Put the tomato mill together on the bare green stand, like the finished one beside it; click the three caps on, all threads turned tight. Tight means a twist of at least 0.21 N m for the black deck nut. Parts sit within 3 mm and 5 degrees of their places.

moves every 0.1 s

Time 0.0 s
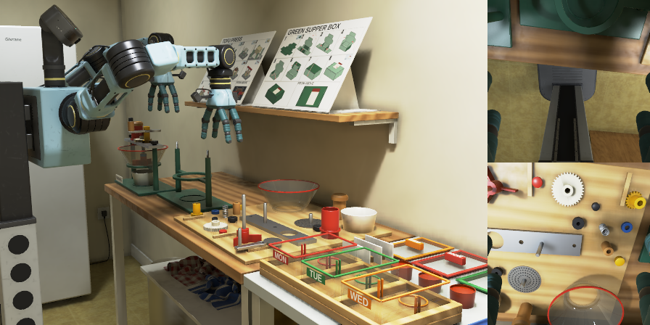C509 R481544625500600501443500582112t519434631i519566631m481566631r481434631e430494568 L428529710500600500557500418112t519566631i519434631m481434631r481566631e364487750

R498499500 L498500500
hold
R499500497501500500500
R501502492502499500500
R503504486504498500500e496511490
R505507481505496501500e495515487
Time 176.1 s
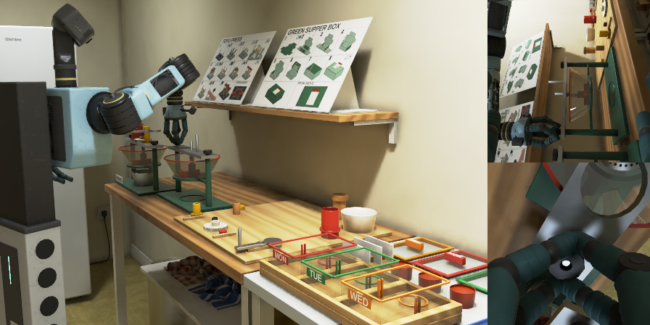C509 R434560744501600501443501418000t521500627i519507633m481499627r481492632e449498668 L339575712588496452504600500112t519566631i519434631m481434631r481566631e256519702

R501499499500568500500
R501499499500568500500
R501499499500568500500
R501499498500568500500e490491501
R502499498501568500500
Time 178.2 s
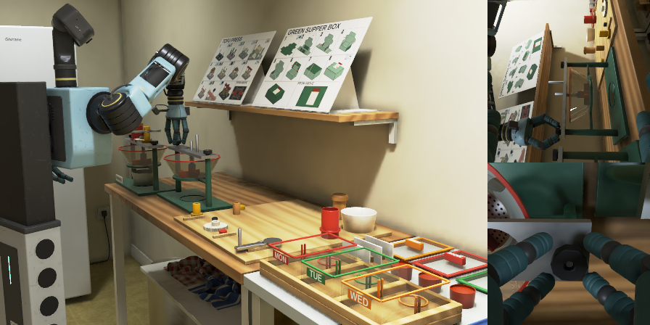C509 R435560744500600500451500587022t519481631i519519631m481520631r481480631e441491668 L339575712588496452504600500112t519566631i519434631m481434631r481566631e256519702

R500500499500477500500
R500500499500454500500
R500499499500437501500
R500500498500432501500
R501499498500431500500e508508500
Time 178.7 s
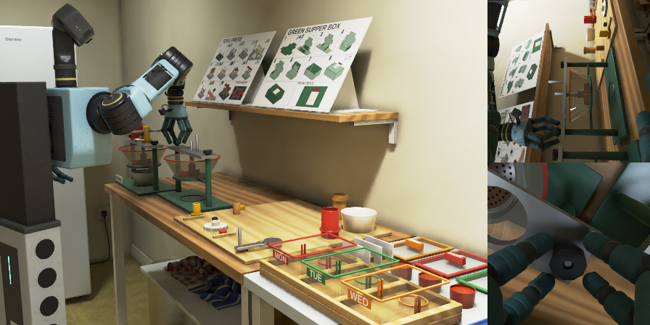C509 R435560744500600500409500542022t519481631i519519631m481519631r481480631e444494669 L339575712588496452504600500112t519566631i519434631m481434631r481566631e256519702

R500500498501431500500
R500499499501431500500
R500500499500431500500
R500500499500431500500
R501500499500431500500
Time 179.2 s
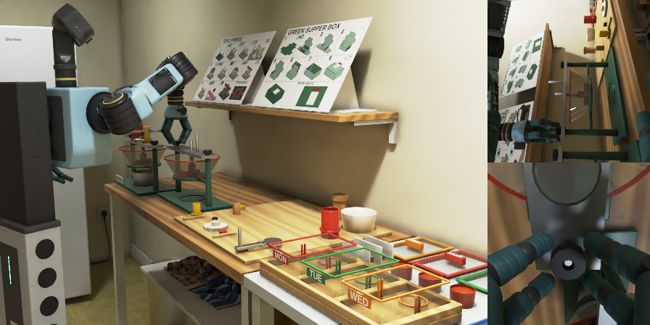C509 R435560744500600500418500443022t519481631i519519631m481519631r481480631e448498669 L339575712588496452504600500112t519566631i519434631m481434631r481566631e256519702

R500499499500431500500
R500500498500430500500e503507501
R500500498500430500500
R500500498500431500500
R500499499500431500500
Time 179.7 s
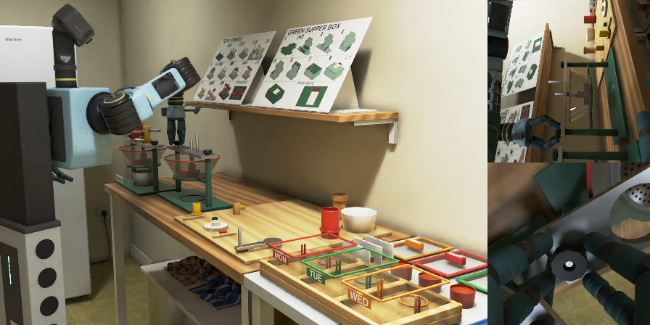C509 R435561744500600500507500400022t519481631i519519631m481519631r481480631e450501669 L339575712588496452504600500112t519566631i519434631m481434631r481566631e256519702

R500499499500431501500
R500500499500431501500
R500500498500431500500
R500500498501431500500
R500499498501430500500e503504500
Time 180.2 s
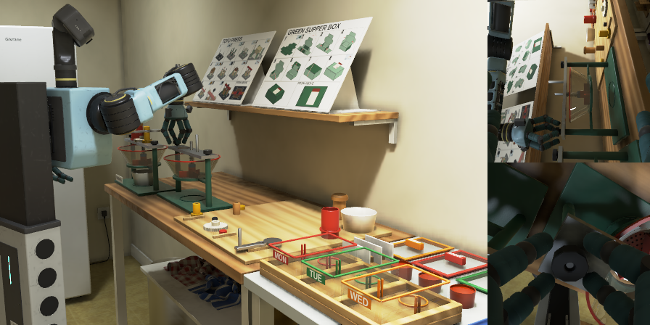C509 R435561744500600500589500455022t519481631i519519631m481519631r481480631e452505669 L339575712588496452504600500112t519566631i519434631m481434631r481566631e256519702

R500500498500430501500
R501500499500431500500
R500500499500431500500
R500499499500431500500
R500499498500431500500
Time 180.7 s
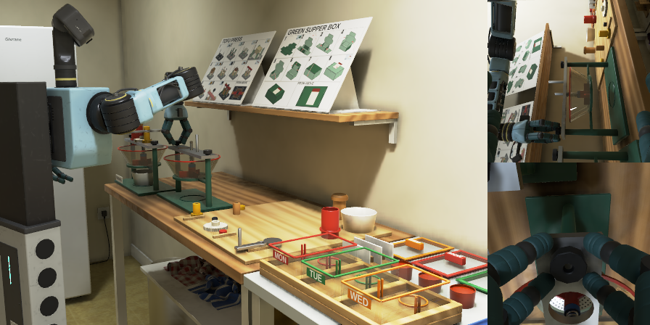C509 R435561744500600500584500554022t519481631i519519631m481519631r481480631e453508669 L339575712588496452504600500112t519566631i519434631m481434631r481566631e256519702

R501499498500431500500
R500500498500431500500
R500500499500434500500t500505500i500495500m500495500r500504500
R500500499500453500500
Rt500505500m500495500r500504500
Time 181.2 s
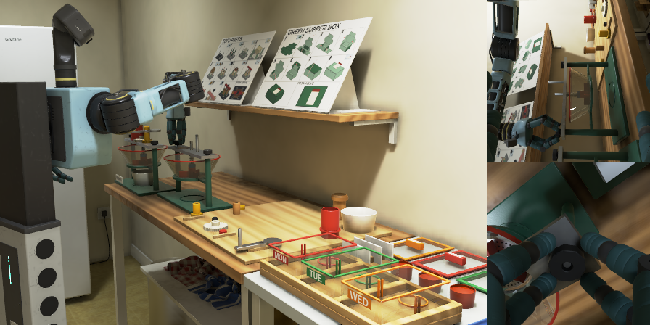C509 R435561744500600500503500600015t519484631i519516631m481516631r481483631e454511670 L339575712588496452504600500112t519566631i519434631m481434631r481566631e256519702

Rt500505500i500495500m500495500r500504500
Rm500495500r500504500
R500499498500500500500r500504500
Rt500503499i500497499m500497499r500502499
Rt500506497i500493497m500493496r500507497
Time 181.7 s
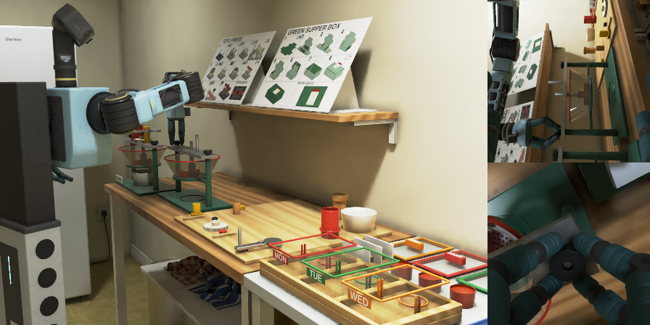C509 R435561744500600500496500600006t519489631i519511631m481510631r481487631e454511670 L339575712588496452504600500112t519566631i519434631m481434631r481566631e256519702

R500499499500504500500t500504498i500495498m500495498r500505498
R500499499500524500500t500504498m500496498e497495501
R500499499500548500500t500505498i500493497m500494498r500506498
R500499499500565500500t500508497i500490496m500491496r500509496
R500499499500571500500t500509496i500489495m500489495r500511495
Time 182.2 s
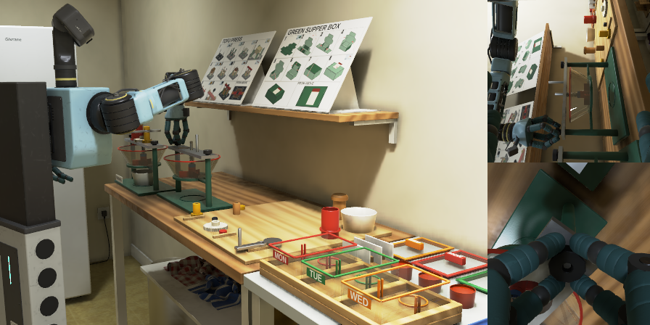C509 R435561744500600500549500587001t519491630i519508630m481509630r481489630e453509670 L339575712588496452504600500112t519566631i519434631m481434631r481566631e256519702

R500499499501573500500t500509496i500488494m500487494r500513494
R499499498501573500500t499508496i500489494m500487493
R499498498501573500500t499506497i500491495m500490495r500510495e497490500
R499498499500573500500t499505498i500493496m500492496r500508496
R499498499500573500500m500493497r500507497
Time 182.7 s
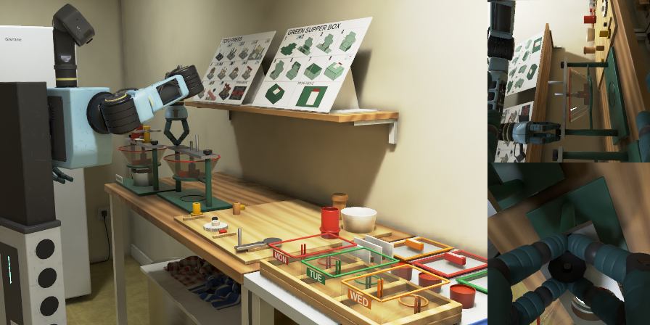C509 R435561744500600500600500497000t519493629i519506629m481506629r481492629e453506669 L339575712588496452504600500112t519566631i519434631m481434631r481566631e256519702

R499498500500574500500t500504499i500493497
R499498500500573499500r500506497
R499498500500573499500i500494497m500493497
R499498500501573499500t499502499i500495497m500495497r500504498
R500498500501574500500t499501499i500497498m500497498r500502499
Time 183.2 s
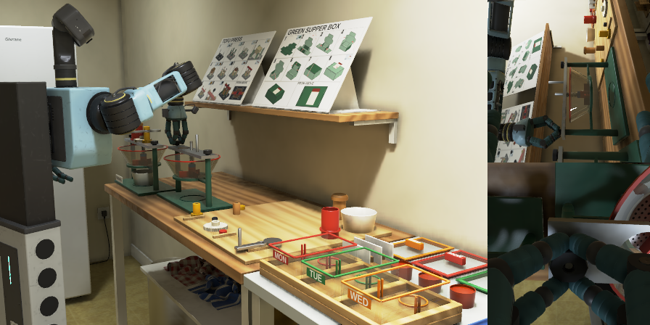C509 R435561744500600500543500410000t519494629i519507629m481507629r481493629e451504669 L339575712588496452504600500112t519566631i519434631m481434631r481566631e256519702

R500499500501573500500t499500500i500498499m500498499r500500499e494490499
R500498499500573500500
R500498499500573500500t500502499i500495498m500494498r500503499
R500498499500574500500t500504498i500492497m500491496r500506498
R499499499500573500500t500505498m500490496
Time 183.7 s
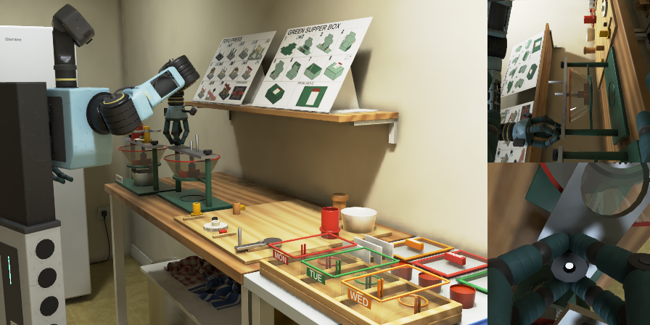C509 R435561744500600500439500421000t519493629i519507629m481508629r481493628e449500669 L339575712588496452504600500112t519566631i519434631m481434631r481566631e256519702

R499499499500573500500
R500499500500573500500t500504499m500492497
R500499500500573500500t499503499i500494498m500494498r500504499e490489501
R500499500500573500500t499502499i500496498m500495498r500503499
R500499500500573499500t499500500i500497499m500497499r500501500
